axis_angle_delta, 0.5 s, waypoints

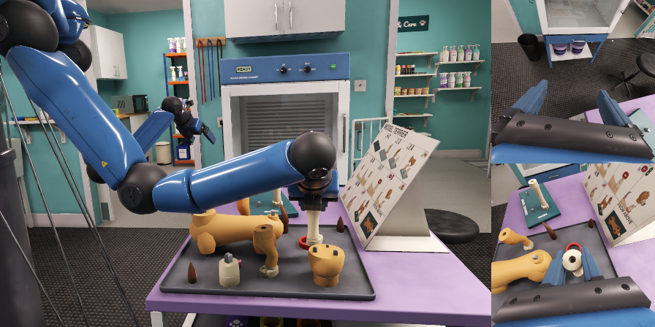R 618 -321 139, 35 68 -65, 89 -46 0, 31. L 491 405 198, 53 55 -65, 72 -69 0, 94. Base. Camera 286 -963 393, 26 94 -22, 96 -28 -4

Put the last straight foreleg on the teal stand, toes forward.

right position: 0.1 0.0 2.9; gripper: 0.0
left position: 0.1 0.0 3.0; rotation: 0.20 0.03 -0.98 0.9
base: 0.0 0.0 0.0
